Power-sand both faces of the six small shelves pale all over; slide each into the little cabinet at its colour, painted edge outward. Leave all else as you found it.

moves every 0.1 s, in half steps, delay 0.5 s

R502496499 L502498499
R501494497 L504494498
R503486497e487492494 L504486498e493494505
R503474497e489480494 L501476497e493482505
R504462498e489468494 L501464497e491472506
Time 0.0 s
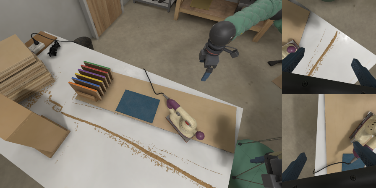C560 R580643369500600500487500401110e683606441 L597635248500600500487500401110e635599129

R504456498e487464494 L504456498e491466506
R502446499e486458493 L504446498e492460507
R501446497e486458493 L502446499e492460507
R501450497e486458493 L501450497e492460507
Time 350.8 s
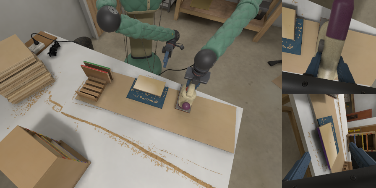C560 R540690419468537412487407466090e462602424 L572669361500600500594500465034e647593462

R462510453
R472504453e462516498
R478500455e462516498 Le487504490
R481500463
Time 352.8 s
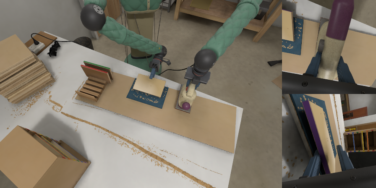C560 R517700396466531411489405471015e444598422 L572669361500600500594500465034e647593463

hold
R497494503
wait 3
R496474502
R492456497
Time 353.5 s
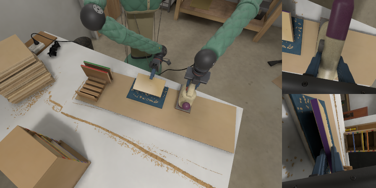C560 R517699396466531411489405471011e444598422 L572669361500600500594500465034e647593463

R476450477500502500500
R455458453498504501500
R437474429496506502500
R419488407496506502500
R413496403498506501500
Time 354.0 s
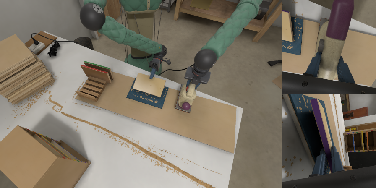C560 R517698396466531411489405471011e444597422 L572669361500600500594500465034e647593463

R413494403497506499500e425516507
R413494402496508500500e415542509
R412496404496508502500e412562512
R413494403496506502500e434544512
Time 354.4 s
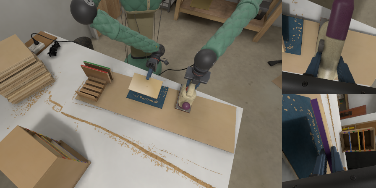C560 R507690384463530412489405472011e431588422 L572669361500600500594500465034e647593463

R409498403496506502500e456530509
R413494403496506502500e457540511 Le484506487
R416494405498506501500e459548510
R412498406498506501500 Le483508485
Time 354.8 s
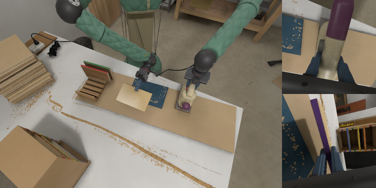C560 R489690362459529414487404474011e413592424 L572669361500600500594500465034e647593463

R418494408496506502500e493530503
R429490416496506502500e503526501
R443502439498504501500e510532498
R464492459e516518496
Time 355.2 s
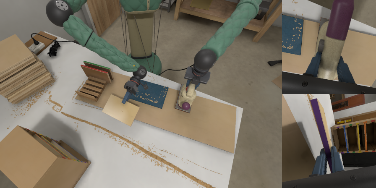C560 R470690341454528415487404476011e400598428 L572669361500600500594500465034e647594463

R479496480498502501500
R493494494
hold
hold
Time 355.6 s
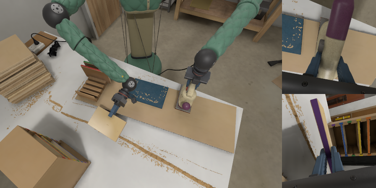C560 R454690322451526417487404477011e397600429 L572669361500600500594500465034e647593463

hold
R485496500
R465498495499498498500
R439498488497496499500
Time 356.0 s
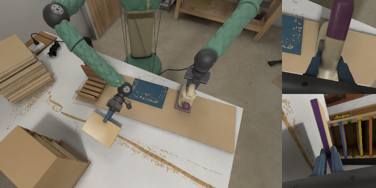C560 R450690317450526418487403478011e397600429 L572669361500600500594500465034e647593463

R418500484497494499500
R406500480497494499500
R407502477499494498500
R420502474
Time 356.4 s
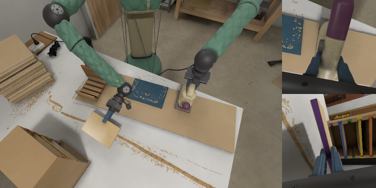C560 R448690317450526418487403478011e397600429 L572669361500600500594500465034e647593463

R436502470498498501500e485544510
R462502470498498501500e503552501
R472504474
R489498483
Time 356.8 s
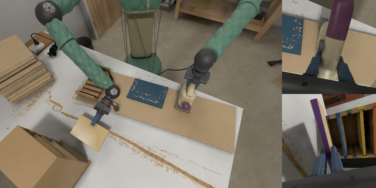C560 R431691312454526415486403478011e387600433 L572669361500600500594500465034e647593463

R496496495
hold
hold
hold
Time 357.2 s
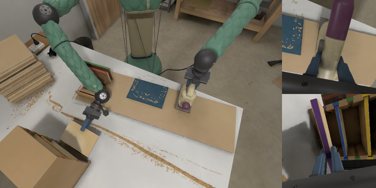C560 R419693305455526414486403478011e380604436 L572669361500600500594500465034e647593463

hold
R501496502
hold
hold
hold
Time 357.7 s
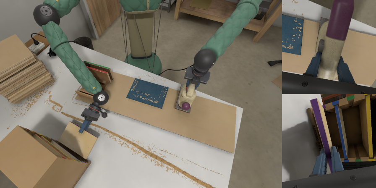C560 R418693304455526414486403478011e380605436 L572669361500600500594500465034e647593463

R498494501
R497494497
R496494495
R494494496
R492494497
R490494496
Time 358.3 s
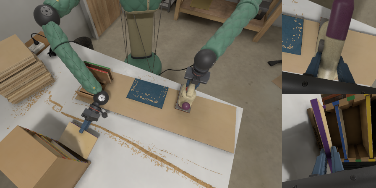C560 R418693303455526414486403478011e380605436 L572669361500600500594500465034e647593463

R491494495500502500500
R496496495500504500500
R502496495501506502500
R502496495501506502500
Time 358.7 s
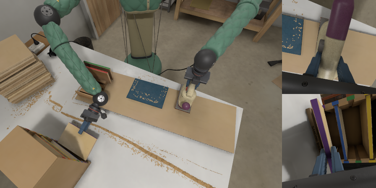C560 R417693302455526414486403478011e381605436 L572669361500600500594500465034e647593463

hold
R501494502
hold
hold
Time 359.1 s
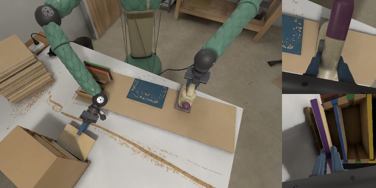C560 R417693300452526416487403478011e383606435 L572669361500600500594500465034e647593463

R501494502498500501511
hold
hold
R499498503500500500500
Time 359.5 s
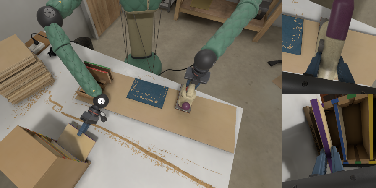C560 R417693300451526417486404477011e384606434 L572669361500600500594500465034e647593463

R499500503502500499500
R499504503504502498500
R498510501505502496500
R499518498509502494500
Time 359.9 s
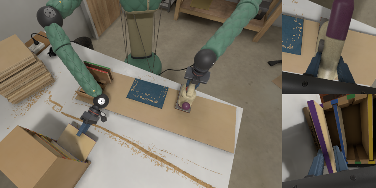C560 R417693300451526417487403478022e384606434 L572669361500600500594500465034e647593463

R497522497510502494500
R497520497509500494500
R496514500505500496500
R496506502504500498500
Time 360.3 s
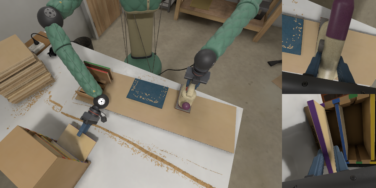C560 R417694299451528418485404476022e385607434 L572669361500600500594500465034e647593463

hold
hold
hold
R496496500
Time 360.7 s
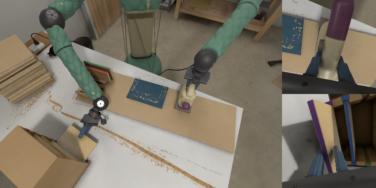C560 R417699298451535420481406470022e386609434 L572669361500600500594500465034e647593463

R494496496
R493496494
R493496494
R493496494
R493496492
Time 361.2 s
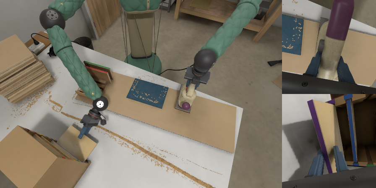C560 R416700298451536420481407469022e386609434 L572669361500600500594500465034e647593463

R493494492
R495494493
R495496493
R493496492
